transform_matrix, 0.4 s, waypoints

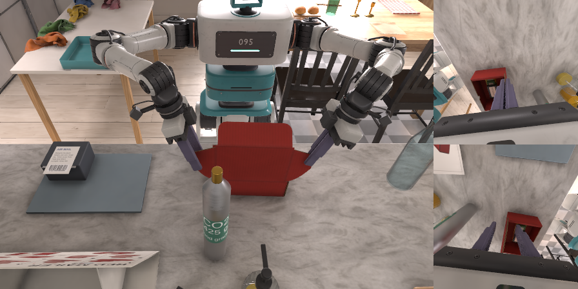R 547 -159 172, 5 33 -94, -100 4 -4, 55. L 558 153 173, 0 -32 -95, 100 -1 1, 2. Base. Camera 1107 -127 776, -71 3 -70, 2 100 2
right matrix: -0.024 -0.998 0.053 0.547 -0.945 0.040 0.326 -0.159 -0.327 -0.043 -0.944 0.172; gripper: 0.055
left matrix: 0.016 1.000 0.004 0.558 0.946 -0.014 -0.324 0.153 -0.323 0.009 -0.946 0.173; gripper: 0.002
base: 0.000 0.000 0.000

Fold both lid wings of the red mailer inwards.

right matrix: -0.024 -0.998 0.055 0.547 -0.943 0.041 0.330 -0.160 -0.331 -0.044 -0.943 0.172; gripper: 0.000
left matrix: 0.015 1.000 0.005 0.558 0.946 -0.012 -0.325 0.153 -0.325 0.010 -0.946 0.173; gripper: 0.000
